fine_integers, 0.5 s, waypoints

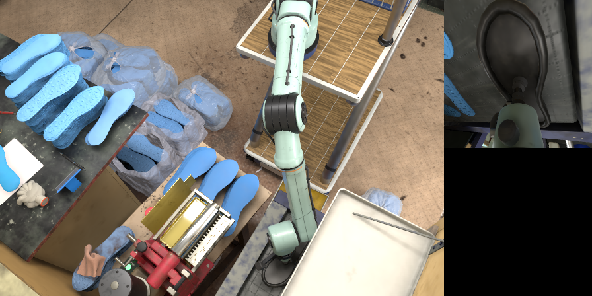R 876 266 132, 12 18 -98, -18 -96 -20, 40. Camera 1135 333 1475, -34 -32 -88, -54 83 -10
87604,26578,13175,-29311,2788,-1486,4000

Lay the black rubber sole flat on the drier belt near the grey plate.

87340,25834,15347,-29068,3146,-1092,4000
